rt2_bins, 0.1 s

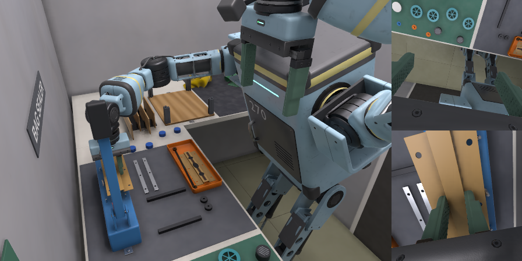R 577 -106 953, 0 0 -100, 100 1 0, 23. L 335 289 1344, 0 0 -100, 0 -100 0, 110. Base. Camera 592 634 1529, -31 -79 -53, -93 37 -1

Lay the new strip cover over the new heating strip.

0 131 128 123 128 128 128 209 128 128 128 128 128 128 0 128 128 128
